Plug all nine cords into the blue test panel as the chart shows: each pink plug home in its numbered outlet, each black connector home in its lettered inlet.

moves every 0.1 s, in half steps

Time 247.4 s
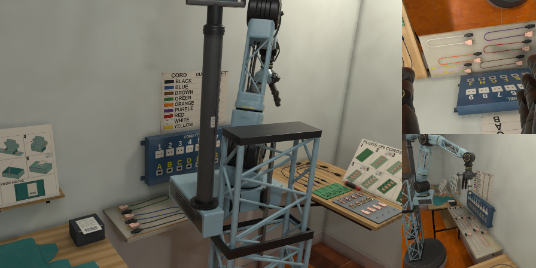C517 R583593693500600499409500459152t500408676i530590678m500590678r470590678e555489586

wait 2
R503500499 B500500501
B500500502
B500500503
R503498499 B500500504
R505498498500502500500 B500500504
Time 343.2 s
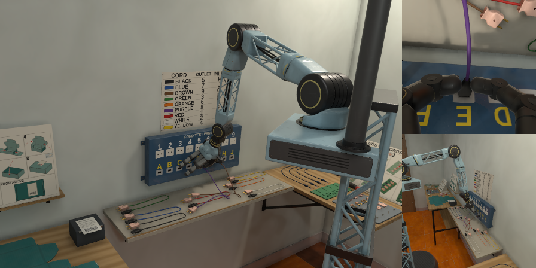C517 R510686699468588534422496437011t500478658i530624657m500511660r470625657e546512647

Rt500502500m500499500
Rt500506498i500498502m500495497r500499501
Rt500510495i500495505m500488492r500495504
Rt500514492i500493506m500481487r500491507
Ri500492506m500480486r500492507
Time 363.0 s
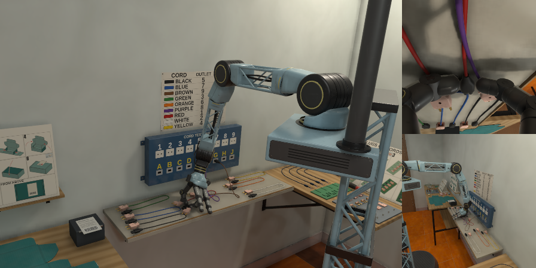C517 R496722656475589462565487425019t500476658i530625657m500519660r470625657e535551648

Rt500504500m500495500
Rt500504500m500495500
Rt500504500m500495500
Rt500505498i500499501m500492496r500497502
Rt500511494i500495504m500483490r500493506
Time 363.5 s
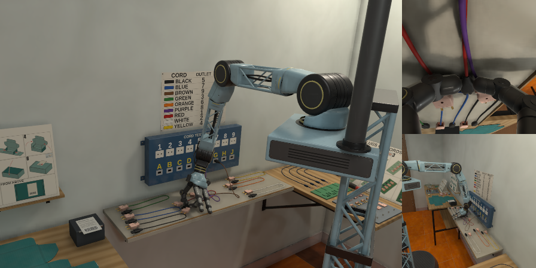C517 R496722656475589462565487425014t500478659i530624657m500516661r470624657e535551647

Rt500515491i500491507m500476484r500493506
Ri500492507r500492506
Rt500515491i500492506m500476485r500492506
Rt500516491i500492506r500492506
Ri500492506r500492505
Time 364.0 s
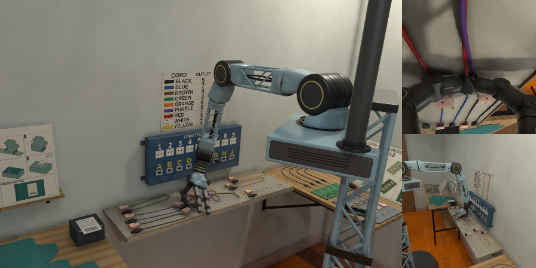C517 R496722656475589462565487425014t500479659i530615665m500516661r470613666e535551647

Ri500492505r500492505
Ri500492505m500475485r500492505
R499496497i500494504r500492505
R499480497i500492505r500492505
R498464499i500492505m500475484r500494503
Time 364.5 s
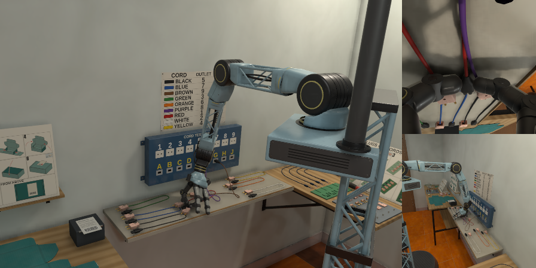C517 R496720656475589462565486425014t500478659i530610669m500515661r470601674e534549647

R500456500t500515492i500492505m500477486
R501458498t500512494i500492504m500482490r500497501
R500464500t500509495i500493504m500487493r500497501
R500474500i500496502r500497501
Ri500496502r500497501
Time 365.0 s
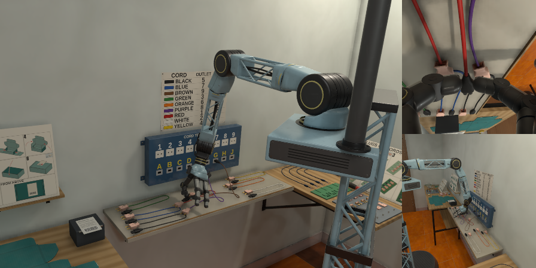C517 R496710656475589462565487425013t500478659i530599675m500515661r470595676e534540646

Ri500498501r500499500
hold
hold
hold
R512510511500506500500
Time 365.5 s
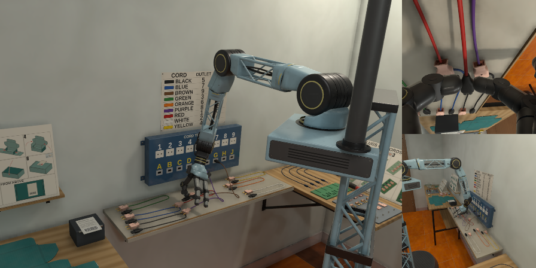C517 R496710656475589462565486426013t500478659i530597676m500515661r470594676e534539646

R523522520502512501500e530516521
R530530524502514501500t500510495m500485492e541526529
R528534524502514501500t500509495m500487493e537528525
R518532517
R508530507502504501500
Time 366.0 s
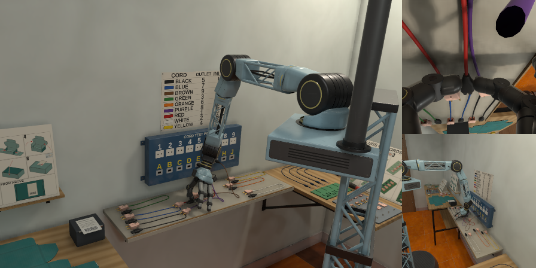C517 R502717661471589465557487419013t500478659i530597676m500515662r470594676e541546651

R502526501
R503526499t500507496i500499500m500489494
R503524495t500503499m500496498
Rt500499500m500501500
Ri500498502
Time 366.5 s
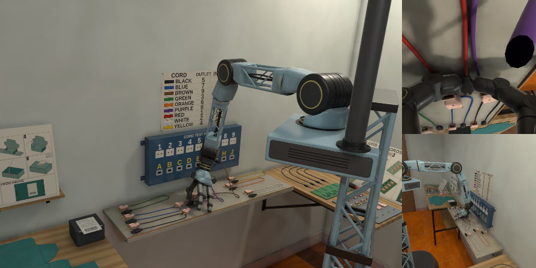C517 R502720662474589463556483419014t500478659i530602673m500515662r470594676e538550650

Rt500498500i500498501m500502500
R505514496
Rt500496500i500494503m500504500
Rt500494499i500499501m500508499r500510495
Rt500494499i500508495m500508499r500517491
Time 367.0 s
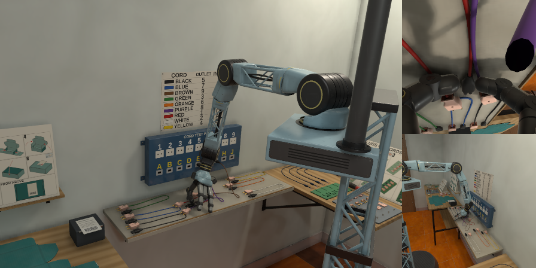C517 R502721662473589464556484419019t500476659i530606670m500518662r470594676e538550650

Rt500497499i500508495r500517491
Rt500500499i500513491r500516490
Ri500510492r500514490
Ri500511491r500512491
Rt500501501i500504496r500508493
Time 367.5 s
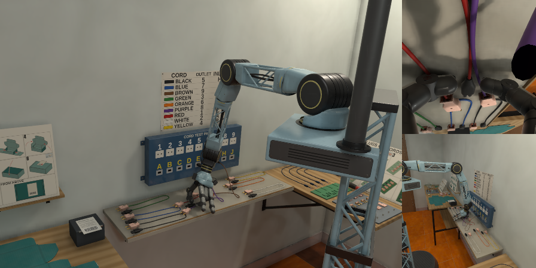C517 R502722662471589466557488419029t500473657i530621660m500525661r470620661e541550652

Ri500505495
Ri500502498r500501499
Ri500504496r500505496
Rr500505496
Rr500503497
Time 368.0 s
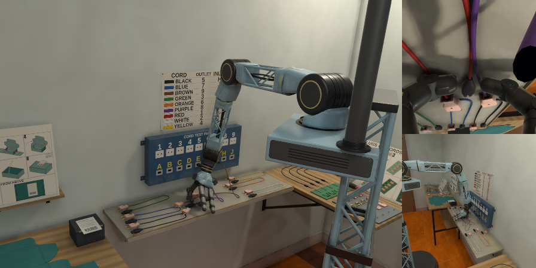C517 R502722662470589467557489419029t500473658i530622660m500525661r470624657e542550652

Ri500504496
hold
R499500497r500503497
R499490497t500499501
R497480496498496499500
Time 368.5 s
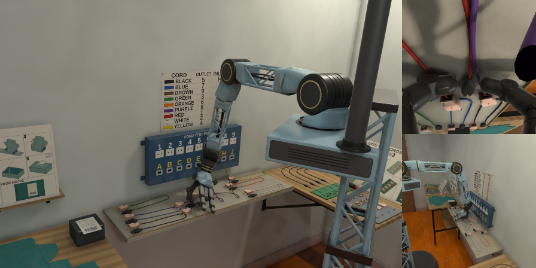C517 R502721662470589466557488419029t500473658i530622659m500525661r470622660e542549652

R491482500500486500500
R486494501502478501500
R485504503502478501500t500500499
R490508501500484500500
R494512499
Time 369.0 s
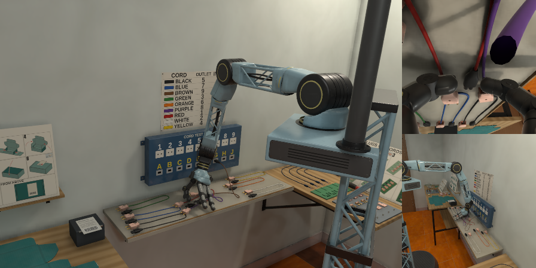C517 R499720662475589463569489428029t500473658i530622660m500525661r470622659e537550649

R497514501
R500510500
hold
Ri500502498
Ri500503497
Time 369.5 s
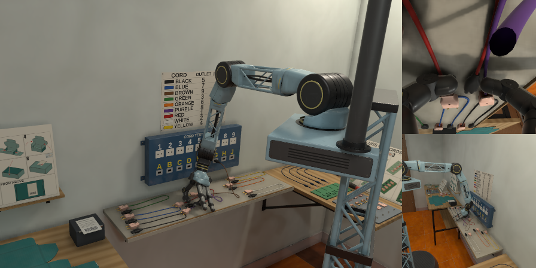C517 R499721662476589463569489429029t500473658i530622660m500525661r470622659e536552649

Rt500501500m500497499r500503497
R500502500t500505500m500494499
R500504500i500503497
Rm500495500r500503497
Rt500503500m500495500
